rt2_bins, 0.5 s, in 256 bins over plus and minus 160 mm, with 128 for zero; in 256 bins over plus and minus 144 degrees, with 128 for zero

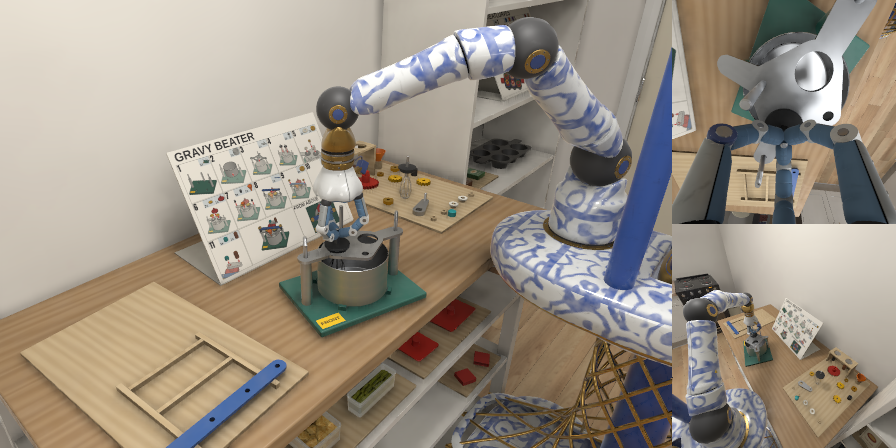R 380 445 1029, 0 0 -100, -94 35 0, 2, tips 0 -8 132, 7 4 132, -9 5 132. Base. Camera -200 1094 1526, 59 -65 -47, -74 -67 0

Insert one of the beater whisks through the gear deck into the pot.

0 128 128 122 128 128 128 249 128 122 131 137 133 135 119 133 134 128 128 128
